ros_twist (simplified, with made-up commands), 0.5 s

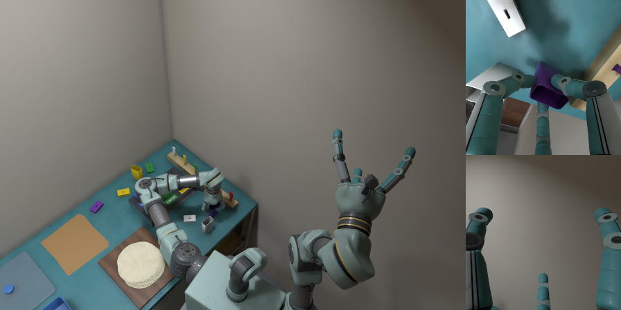R 230 -145 981, 96 21 18, 27 -86 -44, 142, tips 0 -82 147, 71 41 147, -71 41 147. L 412 344 83, 0 0 -100, 73 69 0, 28, tips 0 21 146, 18 -11 146, -20 -12 146. Base. Camera -350 -123 1533, 58 29 -76, 52 -85 7

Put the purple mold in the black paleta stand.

right_twist: {linear: {x: 0.000, y: 0.000, z: 0.000}, angular: {x: 0.00, y: 0.00, z: 0.00}}
right_gripper: {position: 0.142}
right_thumb: {thumb_x: 0.000, thumb_y: 0.000, thumb_z: 0.000}
right_index: {index_x: 0.000, index_y: 0.000, index_z: 0.000}
right_middle: {middle_x: 0.000, middle_y: 0.000, middle_z: 0.000}
left_twist: {linear: {x: 0.005, y: 0.026, z: 0.089}, angular: {x: 0.04, y: 0.02, z: 0.02}}
left_gripper: {position: 0.013}
left_thumb: {thumb_x: 0.000, thumb_y: -0.001, thumb_z: 0.000}
left_index: {index_x: -0.002, index_y: 0.002, index_z: -0.001}
left_middle: {middle_x: 0.004, middle_y: 0.002, middle_z: -0.001}
cmd_vel: {linear: {x: 0.000, y: 0.000}, angular: {z: 0.000}}
